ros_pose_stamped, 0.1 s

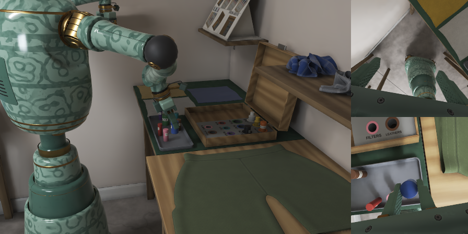R 311 -383 100, 30 -17 -94, -50 -87 0, 29. L 492 270 340, 0 0 -100, 0 -100 0, 110. Base. Camera -557 -1243 630, 66 65 -38, 70 -72 -1
right_pose: {position: {x: 0.3113, y: -0.3833, z: 0.0998}, orientation: {x: 0.951, y: -0.253, z: 0.171, w: 0.046}}
right_gripper: {position: 0.0290}
left_pose: {position: {x: 0.4917, y: 0.2695, z: 0.3397}, orientation: {x: 1.000, y: 0.001, z: 0.000, w: 0.000}}
left_gripper: {position: 0.1100}
base: {forward: 0.0000, left: 0.0000, turn_left: 0.000}

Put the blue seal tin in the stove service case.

right_pose: {position: {x: 0.3528, y: -0.4012, z: 0.1033}, orientation: {x: 0.951, y: -0.253, z: 0.172, w: 0.046}}
right_gripper: {position: 0.0273}
left_pose: {position: {x: 0.4922, y: 0.2693, z: 0.3395}, orientation: {x: 1.000, y: 0.001, z: 0.000, w: 0.000}}
base: {forward: 0.0001, left: -0.0001, turn_left: 0.000}
